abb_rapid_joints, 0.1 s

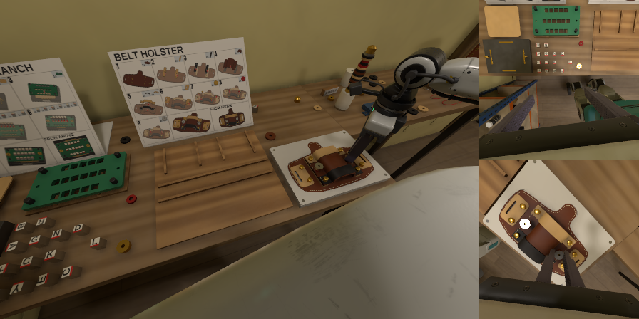R joints 70 101 -78 116 -89 82 -13, 304 -492 55, 0 0 -100, 47 -88 0, 22. L joints 142 68 -100 117 127 -114 56, 300 310 314, 0 0 -100, 0 -100 0, 128. Torso joints 370. Base. Head -25 52. Camera 138 -32 474, 56 -26 -79, -43 -90 0
T_ROB_R: MoveAbsJ [70.3,101.3,-77.5,115.7,-89.5,82.2,-13.1], vmax, fine, tool0;
T_ROB_R: g_MoveTo 22.2;
T_ROB_L: MoveAbsJ [142.3,68.3,-100.3,117.5,126.5,-114.1,55.6], vmax, fine, tool0;
T_ROB_L: g_MoveTo 128.0;
Set_torso [369.6];
Set_base [0.0,0.0,0.0];
Set_head [-25.4,51.9];

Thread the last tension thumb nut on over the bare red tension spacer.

T_ROB_R: MoveAbsJ [73.3,101.2,-80.3,115.7,-89.9,82.6,15.9], vmax, fine, tool0;
T_ROB_R: g_MoveTo 0.0;
T_ROB_L: MoveAbsJ [142.3,68.2,-100.3,117.5,126.5,-114.1,55.6], vmax, fine, tool0;
Set_base [0.1,0.0,0.0];
Set_head [-25.2,51.8];
